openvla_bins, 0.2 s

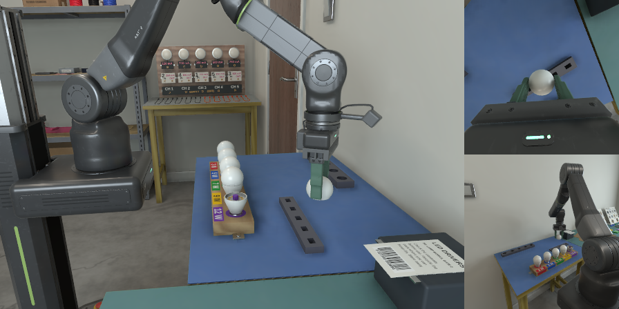R 173 65 669, 3 96 28, -43 27 -86, 51. Base. Camera 1148, -2 -96 -29

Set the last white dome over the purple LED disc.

93 120 131 128 128 128 116 128 128 128
